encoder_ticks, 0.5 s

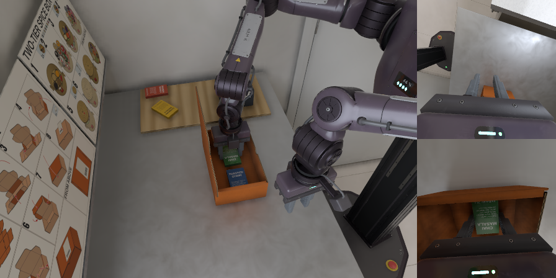R joints 99 46 -120 96 -66 3 63, 487 -255 877, 0 0 -100, -97 24 0, 53. L joints 123 15 -121 99 -65 28 76, 478 50 1032, 0 0 -100, 100 -9 0, 30. Torso joints 756. Base. Camera 774 286 1653, -24 -61 -75, -91 42 -5
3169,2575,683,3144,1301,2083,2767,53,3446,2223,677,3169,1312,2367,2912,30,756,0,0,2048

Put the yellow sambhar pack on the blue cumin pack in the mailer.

3178,2580,687,3151,1291,2086,2768,70,3445,2223,677,3168,1312,2367,2912,30,756,0,0,2048
